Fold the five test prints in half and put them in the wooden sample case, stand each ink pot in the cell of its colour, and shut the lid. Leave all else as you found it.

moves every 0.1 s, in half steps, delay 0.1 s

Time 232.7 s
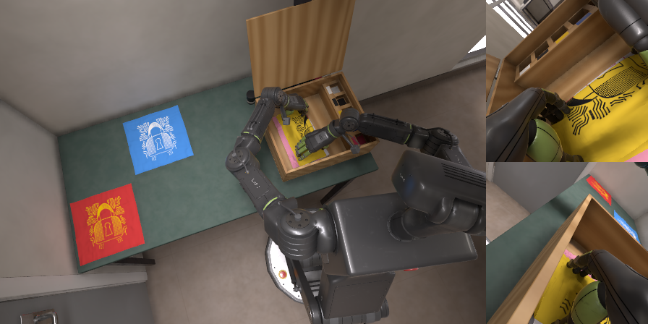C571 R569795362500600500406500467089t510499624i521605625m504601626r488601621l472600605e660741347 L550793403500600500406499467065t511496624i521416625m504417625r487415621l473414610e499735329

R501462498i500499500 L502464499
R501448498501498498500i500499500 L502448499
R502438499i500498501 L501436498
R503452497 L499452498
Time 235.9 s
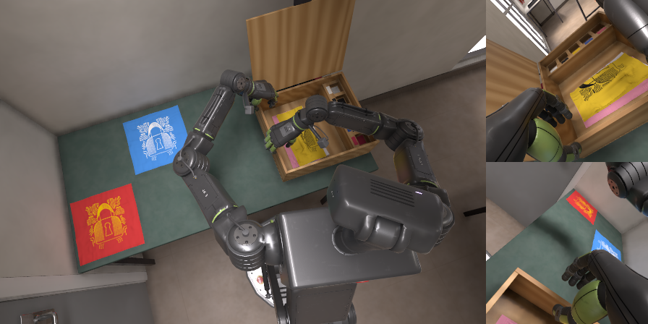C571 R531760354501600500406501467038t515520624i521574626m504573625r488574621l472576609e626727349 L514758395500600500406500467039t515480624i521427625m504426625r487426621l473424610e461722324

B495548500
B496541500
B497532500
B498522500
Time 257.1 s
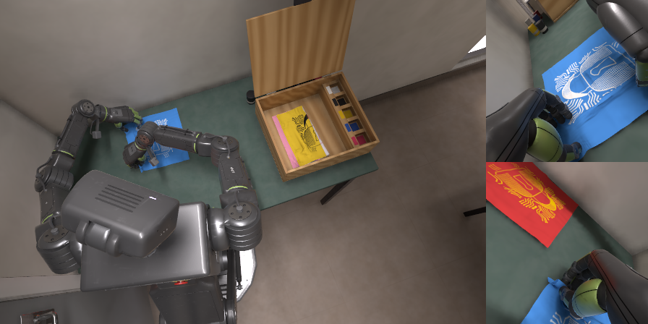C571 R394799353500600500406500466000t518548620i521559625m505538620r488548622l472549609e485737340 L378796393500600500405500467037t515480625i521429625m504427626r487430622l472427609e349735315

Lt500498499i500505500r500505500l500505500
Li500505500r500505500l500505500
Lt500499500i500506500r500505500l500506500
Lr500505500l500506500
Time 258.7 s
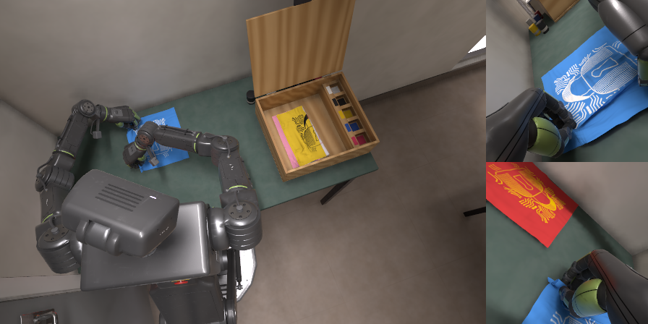C571 R394799353500600500406500466000t518548620i521559625m505538620r488548622l472549609e485737340 L378797393501600500406501467000t514450618i522447624m504443622r487444622l473442609e349735315

Li498518492m500504499r500504500
Lt504484492m500504499l500503500
Li495513495m500506499r500503500l500503500
Li496513494m500506498
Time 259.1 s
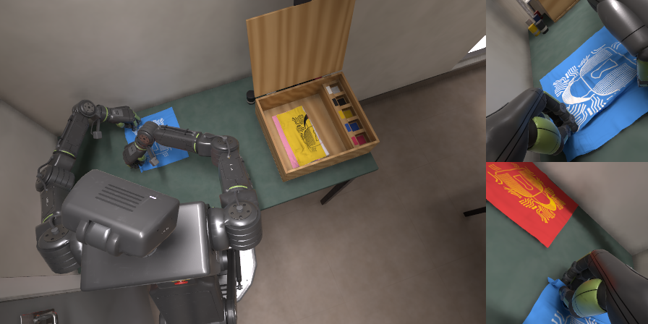C571 R394799353500600500406500466000t518548620i521559625m505538620r488548622l472549609e485737340 L378797393501600500405501467000t514447617i523453623m504444623r487448622l472446609e349735315

R501498498 L501498498500500500500t501511507i499499502m500501502r500504500l500504500
Lt502510507i499500501m501502502
L502500501
R502498499 Lt503504503m500504500
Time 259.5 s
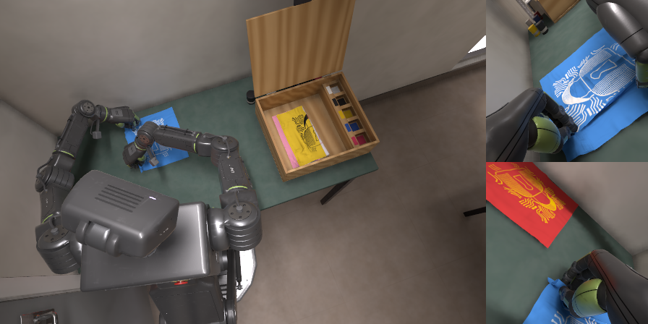C571 R394799353501600500406500466000t518548620i521559625m505538620r488548622l472549609e485737340 L378797392501600500405501467000t512451622i522451625m504445625r487452622l472450609e349735315

Lt503502502m500505500
Lm500505500
Lm500506500
L499506498t503500501i499504499m500503499
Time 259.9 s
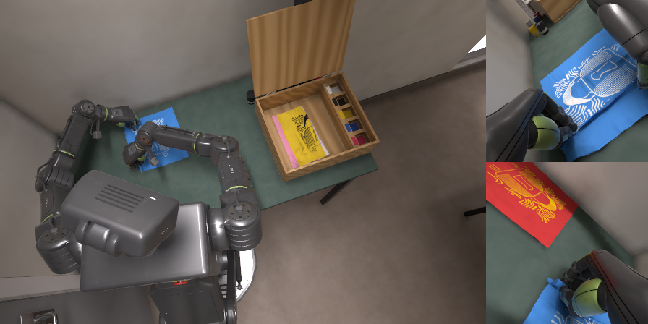C571 R394798353501600500406500466000t518548620i521559625m505538620r488548622l472549609e485737340 L379796393501600500405501468000t512452623i522450625m504448627r487453622l472451609e349735315

Lt504488495i498511496m501506497
Lt506476487i497518492m501509494
Lt507472483i497521490m501511494
Lm501512494
hold
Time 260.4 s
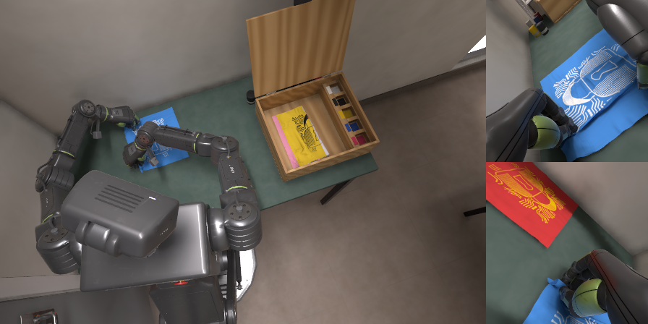C571 R394799353501600500406500466000t518548620i521559625m505538620r488548622l472549609e485737340 L379797392501600500405501468000t512449622i522454624m503447626r487453622l472451609e349735315

Li497517491
L498506499
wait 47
L498496499
L494494498
L492492498499498502500
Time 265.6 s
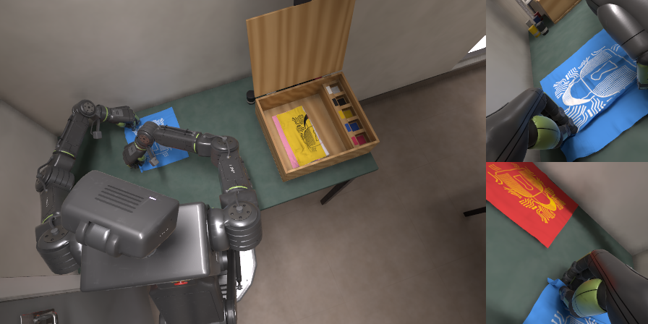C571 R394799353501600500406500466000t518548620i522559625m505538620r488548622l472549609e485737340 L378796393501600500405501468000t512448621i521454624m503447626r487453622l472451609e349735315

L495488496t507475485
L497484495
L499484496501500502500
L501490498
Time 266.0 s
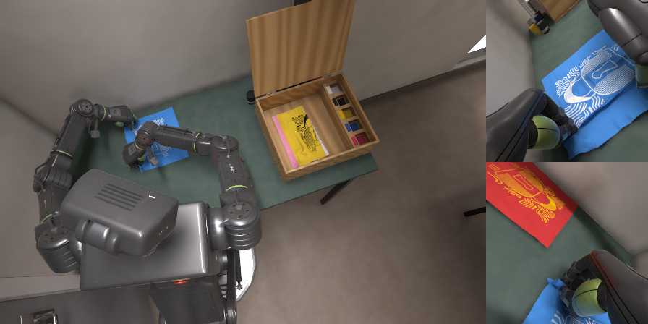C571 R394798353501600500406501466000t518548620i522559625m505538620r488548622l472549609e485737341 L377794392500600500406500467000t512448621i521454624m503447626r487453622l472451609e347734314

hold
hold
Lt503503501i500498501m501504499r500497500l500496500
Lt502504501i501497501m501503499
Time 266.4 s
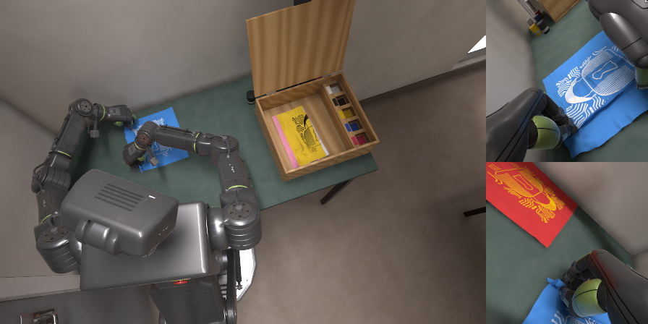C571 R394799353501600500406500466000t518548620i522559625m505538620r488548622l472549609e485737341 L377794392499600500406500467000t512449621i521454624m503447626r487453622l472451609e347734314

Lt502506501i501497501r500497500
Lm500502499
Lt501503501i501498501
Lt501506501i501493502m500497499r500495500l500497500
Lt501519502i500493502m501492500r501493500l500493500
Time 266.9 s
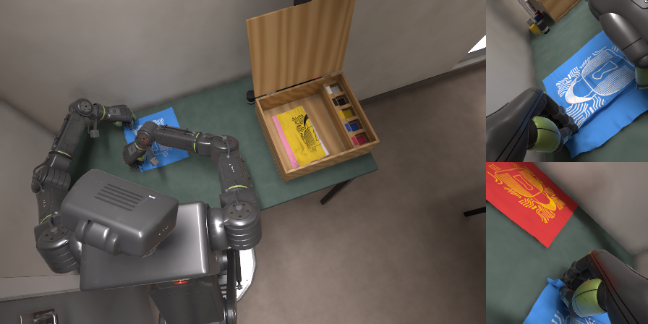C571 R394799353501600500406500466000t518548620i522559625m505538620r488548622l472549609e485737341 L377794392499600500406500467000t512452621i522452625m503447626r487449622l472447609e347734314

Lt501519502i500493502m501492500r502493500l498487502
Lt502517503i499493502m501492500r501493499l498487502
Li499493502m500493499r501493500l500487501
Li498493502m500493499r500492500l500486500
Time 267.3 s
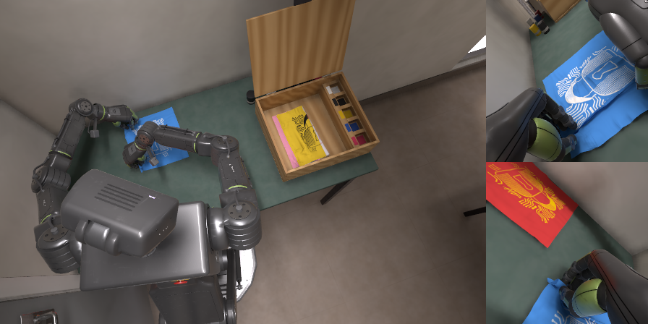C571 R394799353501600500406500466000t518548620i522559625m505538620r488548622l472549609e485737341 L377794392499600500406500467014t513470624i522445627m504438626r489441621l470433611e347734314

Lt501500500i498493501m500492499r500490501l501486499
Lt501500500i499493501m500491500r499490501l502487498
Li500493500m500490500r499490500l502491498
Li500493500m500489500r499490500
